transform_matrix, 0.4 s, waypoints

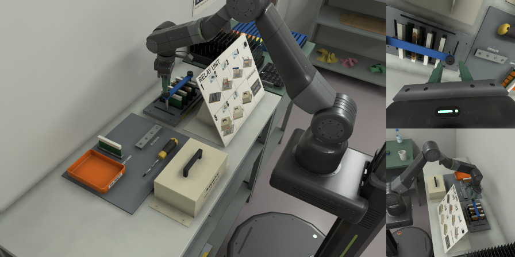R 681 -26 140, 0 0 -100, -37 93 0, 40. Base. Camera 74 901 934, 34 -66 -68, -87 -50 5
matrix: -0.928 -0.372 -0.002 0.681 -0.372 0.928 0.004 -0.026 0.000 0.004 -1.000 0.140; gripper: 0.040
base: 0.000 0.000 0.000

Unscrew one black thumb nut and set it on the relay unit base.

matrix: -0.928 -0.372 -0.002 0.681 -0.372 0.928 0.004 -0.027 0.001 0.004 -1.000 0.105
